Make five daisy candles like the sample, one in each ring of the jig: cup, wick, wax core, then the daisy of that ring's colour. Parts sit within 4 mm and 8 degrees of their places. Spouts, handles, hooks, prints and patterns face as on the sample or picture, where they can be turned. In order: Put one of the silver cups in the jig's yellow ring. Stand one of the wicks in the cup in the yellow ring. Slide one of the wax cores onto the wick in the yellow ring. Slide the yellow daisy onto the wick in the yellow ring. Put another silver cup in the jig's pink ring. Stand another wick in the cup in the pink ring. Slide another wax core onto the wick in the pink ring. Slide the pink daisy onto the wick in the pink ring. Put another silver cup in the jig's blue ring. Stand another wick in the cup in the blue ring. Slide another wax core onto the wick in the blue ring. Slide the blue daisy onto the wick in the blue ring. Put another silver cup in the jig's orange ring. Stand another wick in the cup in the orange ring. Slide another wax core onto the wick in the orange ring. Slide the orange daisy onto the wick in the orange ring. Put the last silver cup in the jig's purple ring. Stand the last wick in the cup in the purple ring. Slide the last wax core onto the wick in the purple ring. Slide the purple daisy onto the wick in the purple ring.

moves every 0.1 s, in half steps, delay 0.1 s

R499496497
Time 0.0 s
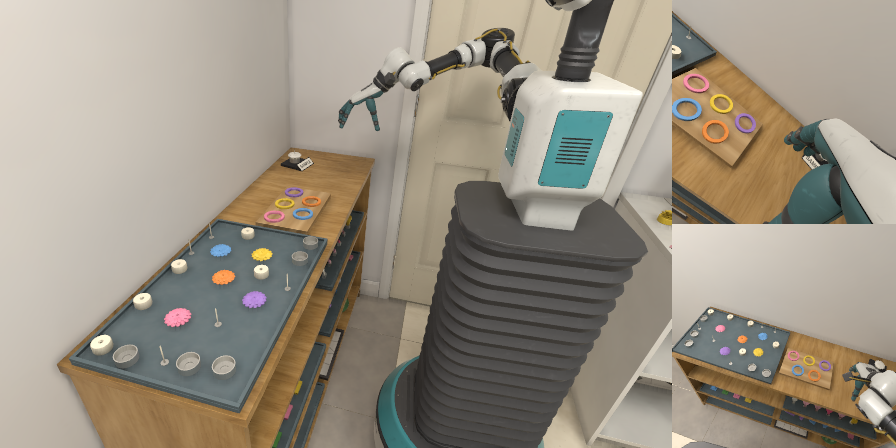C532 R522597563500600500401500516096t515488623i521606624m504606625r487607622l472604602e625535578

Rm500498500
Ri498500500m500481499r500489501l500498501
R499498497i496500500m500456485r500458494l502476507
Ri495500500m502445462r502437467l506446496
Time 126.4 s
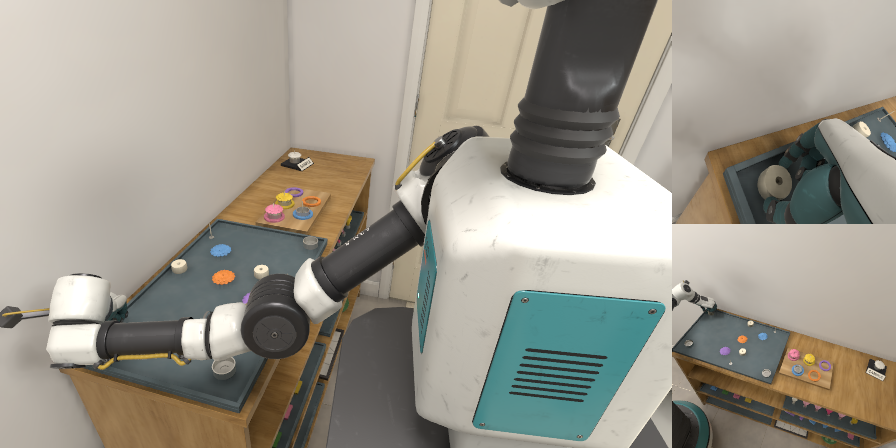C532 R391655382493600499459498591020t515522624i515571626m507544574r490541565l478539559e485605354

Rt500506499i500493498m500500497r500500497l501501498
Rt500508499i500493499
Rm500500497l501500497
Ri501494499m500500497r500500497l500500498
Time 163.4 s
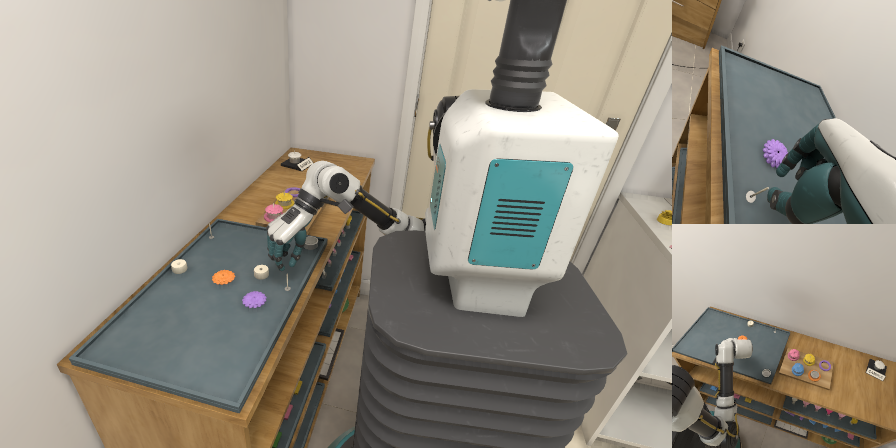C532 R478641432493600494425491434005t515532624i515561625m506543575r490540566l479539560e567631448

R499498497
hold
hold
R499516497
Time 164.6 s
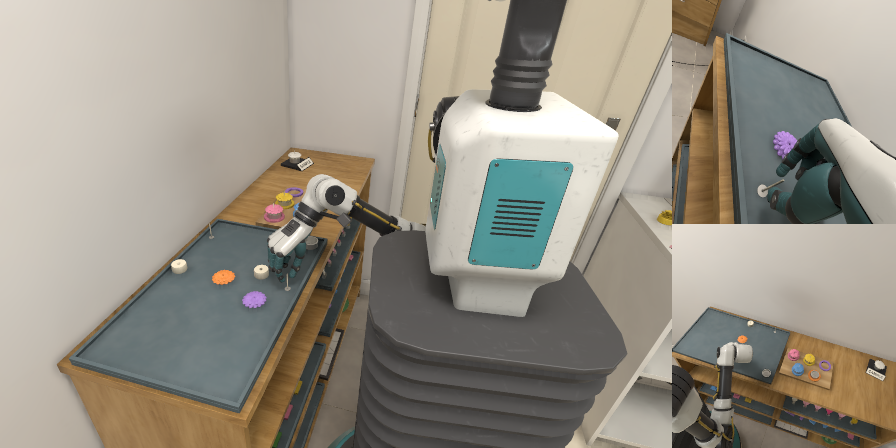C532 R478650432493600494425491434005t515532624i515561625m506543575r490540566l479539560e570632444

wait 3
Rt500504500i500496500
hold
Rt500504500i501495500
Rt500504500i501495500
Rt500504500i501496500
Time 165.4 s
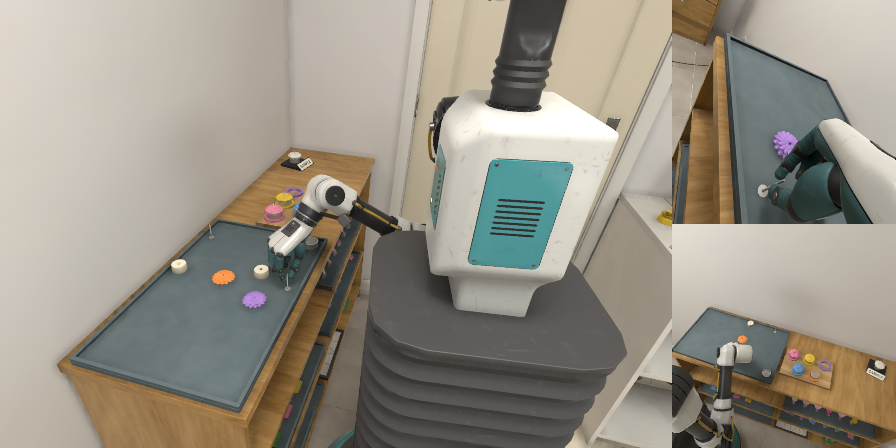C532 R478650432493600494425491434000t515536624i516556625m506543575r490540566l479539560e570632444

Rt500504500i500495500
R498496499t500504500
R500486500t500500499i500499499m500500499r500500499l500500499
R501476498t500500499i500499499
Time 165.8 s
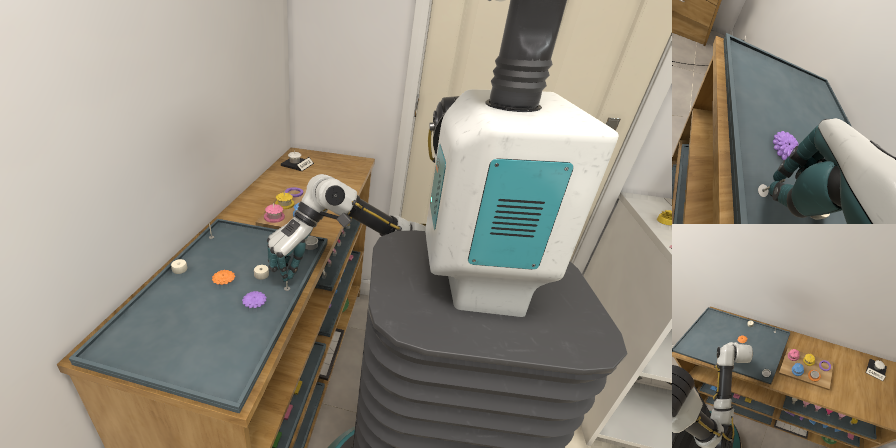C532 R477650432493600494425491434000t515539625i516553626m506543575r490540566l479539560e570632444

R499480497m500500498
Ri500502500r500501499
Rl501500499
hold
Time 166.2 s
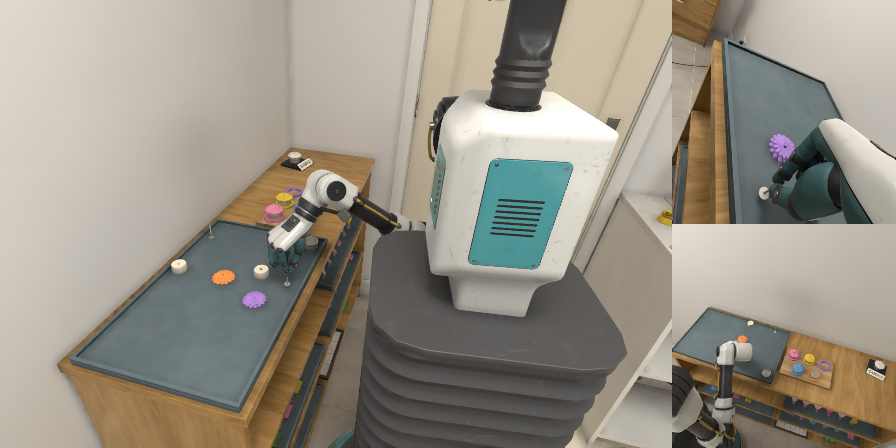C532 R477647432493600494425491434000t515536624i517550625m506543573r490540565l478539559e569632446

R501498498
R498492504
R495480511
R487468529
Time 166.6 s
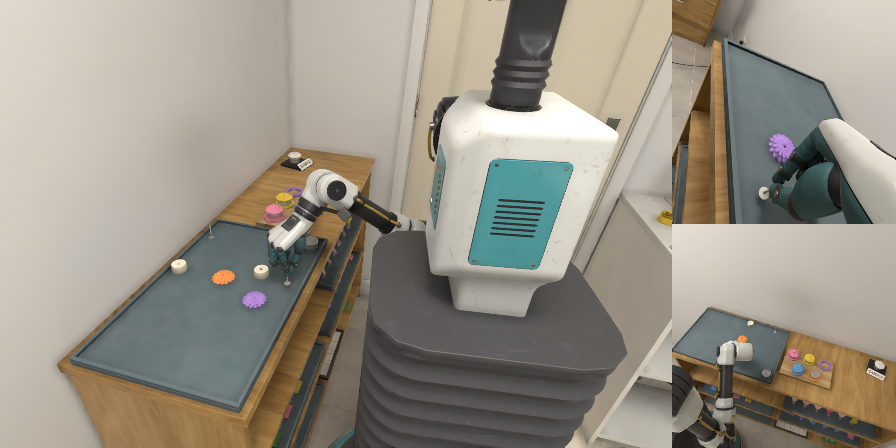C532 R477647433494600494425491434000t515537624i517550625m506543573r490541565l479539558e569632446

R481462555498502499500
R475460577498504499500
R476462588497504501500
R476466591497504501500
